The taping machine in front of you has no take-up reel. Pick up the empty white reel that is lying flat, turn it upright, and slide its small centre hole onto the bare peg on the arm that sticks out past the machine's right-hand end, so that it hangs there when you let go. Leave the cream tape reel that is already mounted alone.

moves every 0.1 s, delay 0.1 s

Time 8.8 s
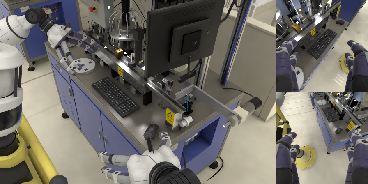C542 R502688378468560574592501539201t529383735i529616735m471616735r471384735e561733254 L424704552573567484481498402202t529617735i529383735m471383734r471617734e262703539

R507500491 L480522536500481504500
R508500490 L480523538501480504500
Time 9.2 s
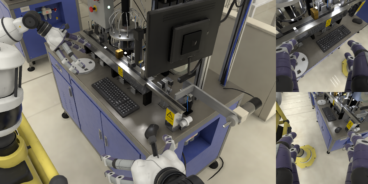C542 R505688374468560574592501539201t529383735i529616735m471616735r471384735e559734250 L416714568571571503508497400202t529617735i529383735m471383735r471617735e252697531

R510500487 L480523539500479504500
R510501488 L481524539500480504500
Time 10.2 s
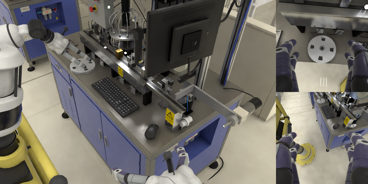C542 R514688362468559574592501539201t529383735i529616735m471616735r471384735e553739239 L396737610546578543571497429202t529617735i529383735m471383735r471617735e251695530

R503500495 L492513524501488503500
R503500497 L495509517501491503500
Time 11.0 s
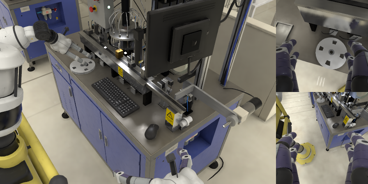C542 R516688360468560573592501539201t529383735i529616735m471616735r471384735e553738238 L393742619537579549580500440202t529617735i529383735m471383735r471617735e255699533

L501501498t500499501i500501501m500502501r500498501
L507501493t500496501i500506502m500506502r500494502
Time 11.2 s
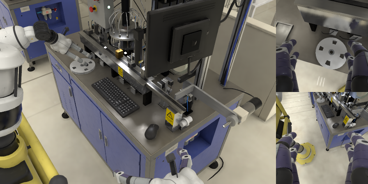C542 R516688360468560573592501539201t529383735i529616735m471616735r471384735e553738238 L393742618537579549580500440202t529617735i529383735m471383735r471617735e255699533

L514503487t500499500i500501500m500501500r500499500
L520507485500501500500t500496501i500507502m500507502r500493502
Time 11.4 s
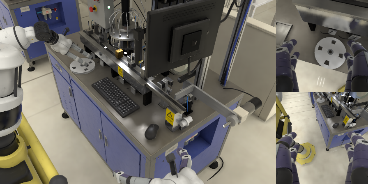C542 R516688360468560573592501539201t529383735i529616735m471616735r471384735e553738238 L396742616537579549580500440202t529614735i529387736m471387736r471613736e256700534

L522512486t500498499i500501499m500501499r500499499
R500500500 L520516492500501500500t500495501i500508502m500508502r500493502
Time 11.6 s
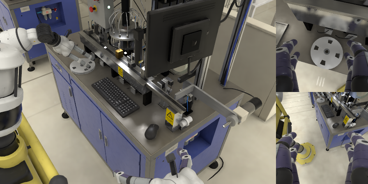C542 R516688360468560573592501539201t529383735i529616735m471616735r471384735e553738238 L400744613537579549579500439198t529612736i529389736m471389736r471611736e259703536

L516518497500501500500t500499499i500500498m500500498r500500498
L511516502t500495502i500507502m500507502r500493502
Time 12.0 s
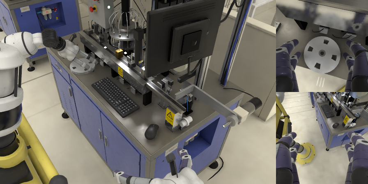C542 R516688360468560573592501539201t529383735i529616735m471616735r471384735e553738238 L405751613537579549579500439189t529608736i529394737m471394736r471606736e263707539

L503507502t500502499i500496499m500497499r500503499
L501503500t500502499i500497499m500497499r500503499
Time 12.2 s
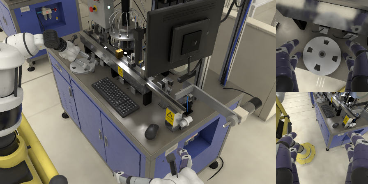C542 R516688360468560573592501539201t529383735i529616735m471616735r471384735e553739238 L406753614538579549579500439187t529607735i529395736m471394736r471606736e263707539

Lt500502499
Lt500492500i500504499m500504499r500496499
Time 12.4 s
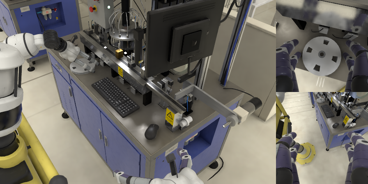C542 R516688360468560573592501539201t529383735i529616735m471616735r471384735e553739238 L406753614538579549579500439193t529610735i529391735m471391735r471609735e263707539

Lt500486500i500510499m500510499r500490499
Li500511500m500511500r500489500
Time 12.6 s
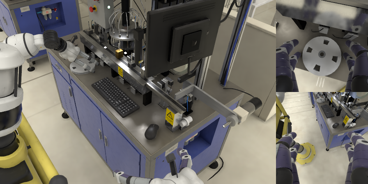C542 R516688360468560573592501539201t529383735i529616735m471616735r471384735e553739238 L406753614538579549579500439180t529602735i529396735m471395735r471605735e263707539

Lt500493500i500510500m500511500r500489500
Lt500497500i500505500m500501500r500499500
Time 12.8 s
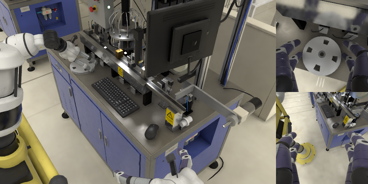C542 R516688360468560573592501539201t529383735i529616735m471616735r471384735e553739238 L406753614538579549579500439167t529595735i529403735m471400734r471600734e263707539

Lt500507500i500501500m500502501r500498501
Lt500503502i500508502m500512503r500488503
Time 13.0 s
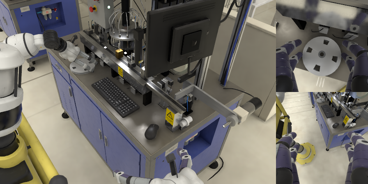C542 R516688360468560573592501539201t529383735i529616735m471616735r471384735e553739238 L406753614538579549579500439165t529596735i529405735m471400734r471600734e263707539

Lt500492503i500521503m500525504r500475504
Lt500479503i500534502m500539503r500461503
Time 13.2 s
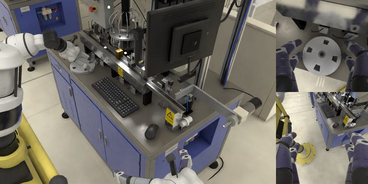C542 R516688360468560573592501539201t529383735i529616735m471616735r471384735e553739238 L406753613538579549579500439159t529597737i529412736m471401735r471599735e263707539

Lt500481502i500529501m500539503r500461503
Li500516500m500538502r500462502
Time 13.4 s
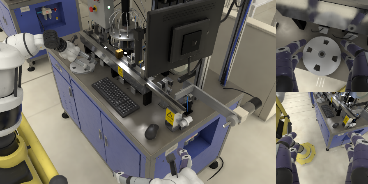C542 R516688360468560573592501539201t529383735i529616735m471616735r471384735e553739238 L406753614538579549579500439121t529581738i529435737m471402735r471598735e263707539

Lt500513496i500471497m500505499r500495499
Lm500506499r500494499
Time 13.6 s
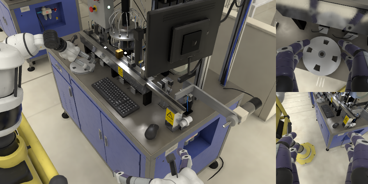C542 R516688360468560573592501539201t529383735i529616735m471616735r471384735e553739238 L406753614538579549579500439121t529581738i529434738m471402735r471598735e263707539

Li500472497r500493500
Lm500509501r500491501
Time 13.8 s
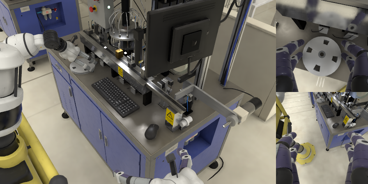C542 R516688360468560573592501539201t529383735i529616735m471616735r471384735e553739238 L406753614538579549579500439159t529593735i529409735m471401733r471599733e263707539

Lm500510502r500490502
Lm500511502r500489502
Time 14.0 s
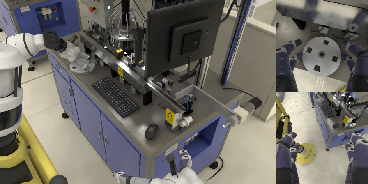C542 R516688360468560573592501539201t529383735i529616735m471616735r471384735e553739238 L406753614538579549579500439162t529594734i529407735m471401733r471599733e263707539

Lm500512502r500488502
Lm500513502r500487502
L498497499m500514502r500486502
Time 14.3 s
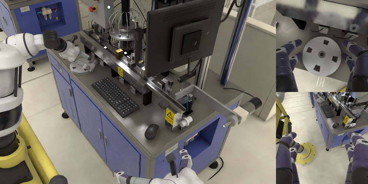C542 R516688360468560573592501539201t529383735i529616735m471616735r471384735e553739238 L406753614538579549579500439162t529594734i529407735m471401733r471599733e263707539

L496493497m500515503r500485503
L493488494m500516503r500484503
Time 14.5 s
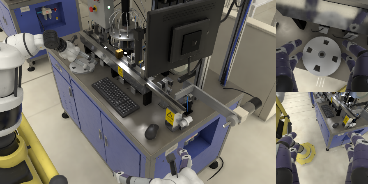C542 R516688360468560573592501539201t529383735i529616735m471616735r471384735e553739238 L405752613538579549579500439162t529594734i529407735m471401733r471599733e262706539

L490484492m500517503r500483503
L488480491m500518503r500482503
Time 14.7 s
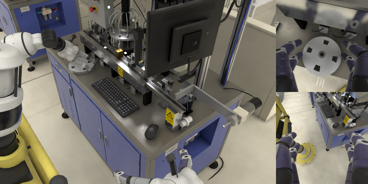C542 R516688360468560573592501539201t529383735i529616735m471616735r471384735e553739238 L403749611538579549579500439162t529594734i529407735m471401733r471599733e260704537

L488479491m500519503r500481503
L489482492r500480503
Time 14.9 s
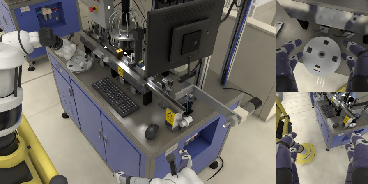C542 R516688360468560574592501539201t529383735i529616735m471616735r471384735e553739238 L401744609538578549579500439162t529594734i529407735m471401733r471599733e258702536

L492486495m500520503
L496493497m500521503r500479503
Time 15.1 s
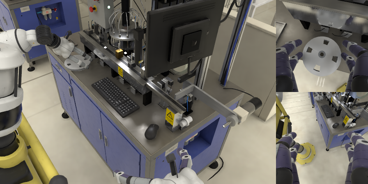C542 R516688360468560574592501539201t529383735i529616735m471616735r471384735e553739238 L399741608538578549579500439162t529594734i529406735m471401733r471599734e256700534

Lm500522504r500478503
L500500500m500523504r500477503
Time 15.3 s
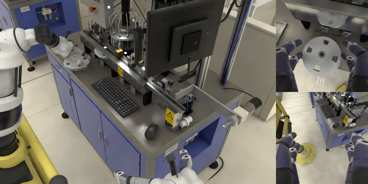C542 R516688360468560573592501539201t529383735i529616735m471616735r471384735e553739238 L399741608538579549579500439162t529594734i529406735m471401734r471599734e256700534

Lm500524503r500476503
Lm500525503r500475503
L501498498500501500500m500526503r500474503
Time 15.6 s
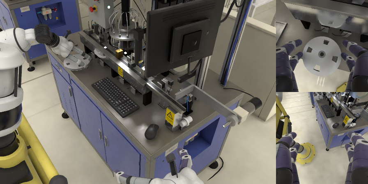C542 R516688360468560573592501539201t529383735i529616735m471616735r471384735e553739238 L399740608538579549579500439162t529594734i529406735m471402734r471599734e256700534

L503495489502504501500m500527503r500473503
L508491477504507502500m500528503r500472503
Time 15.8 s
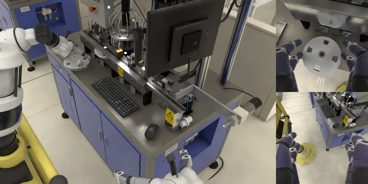C542 R516688361468560573592501539201t529383735i529616735m471616735r471384735e553739238 L399740606539578548577501437162t529594734i529406735m471402734r471598734e256700534

L516491466505509502500
L523492460504511501500m500529502r500471503
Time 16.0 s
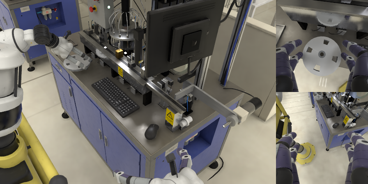C542 R516688360468560573592501539201t529383735i529616735m471616735r471384735e553738238 L402737600541577549573505432162t529594734i529406735m471402734r471598734e256699534

L529495457504513501500m500530502r500470503
L531495457504513500500m500531502r500469503
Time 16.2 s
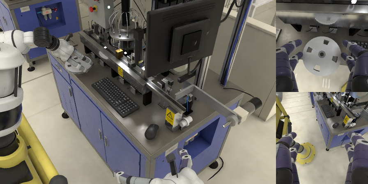C542 R516688360468560573592501539201t529383735i529616735m471616735r471384735e553738238 L408736590544576548567508426162t529594734i529406735m471402734r471599734e258701535

L533496456504514500500m500532502r500468503
L533497456504515501500r500467503
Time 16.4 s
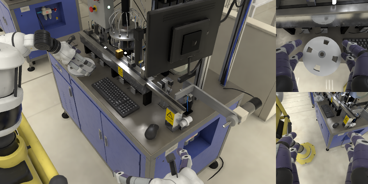C542 R516688360468560573592501539201t529383735i529616735m471616735r471384735e553738238 L415735581548574547560511421162t529594734i529406735m471402734r471599734e261704538

L533496456504515501500m500533502r500466503
L534496457504515501500m500534502r500465503
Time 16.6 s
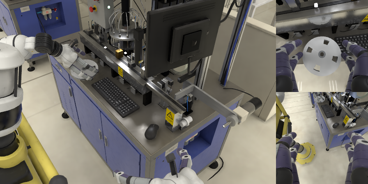C542 R516688360468560573592501539201t529383735i529616735m471616735r471384735e553738238 L422734572552573544551515415162t529594734i529406735m471402734r471599734e266708541

L534495456504515501500r500464503e533521517
L534495456505515501500m500535502r500463503e536518516
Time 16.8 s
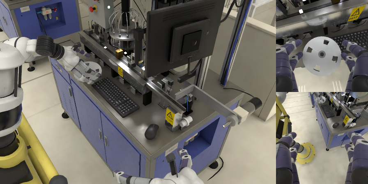C542 R516688360468560573592501539201t529383735i529616735m471616735r471384735e553738239 L429733563556572541541519411162t529594734i529406735m471402734r471598734e273713544

L534494457506515501500m500536502r500462503e539518516
L534494456506515502500m500537502
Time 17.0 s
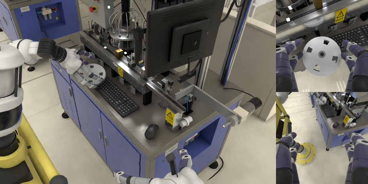C542 R516688360468560573592501539201t529383735i529616735m471616735r471384735e553738238 L436731554559570539532524408162t529594734i529406735m471402734r471598734e280716548

L534496455506515502500r500461503
L534494457507515502500m500538502r500460503
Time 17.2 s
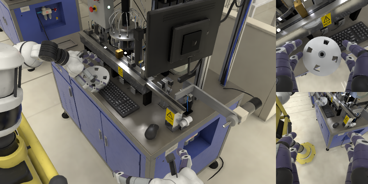C542 R516688361468560573592501539201t529383735i529616735m471616735r471384735e553738238 L444731545562570536522529407162t529594734i529406735m471402734r471598734e291721552

L533494455507515502500m500539502r500459503
L534494455508515502500m500540501r500458503
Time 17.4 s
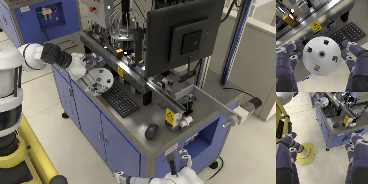C542 R516688360468561573592501539201t529383735i529616735m471616735r471384735e553738239 L451729535564569533511534407162t529594734i529406735m471402734r471598734e302724554

L534494456508515502500r500457503
L534492456509514502500m500541501r500456503
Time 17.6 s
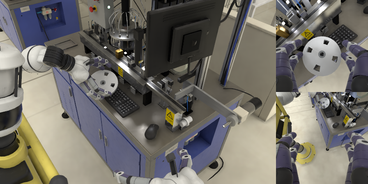C542 R516688360468561573592501539201t529383735i529616735m471616735r471384735e553738239 L458728526566568531500541409162t529594734i529406735m471402734r471599734e314726556

L533493456509514503500m500542501
L533493456509514503500r500455502
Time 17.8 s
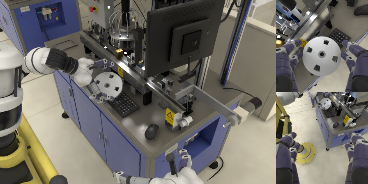C542 R516688360468561573592501539201t529383735i529616735m471616735r471384735e553738239 L465726517568568529490547412162t529594734i529406735m471402734r471598734e328726558

L533493456509514502500m500543501r500454502
L533492456510514502500m500544501r500453502
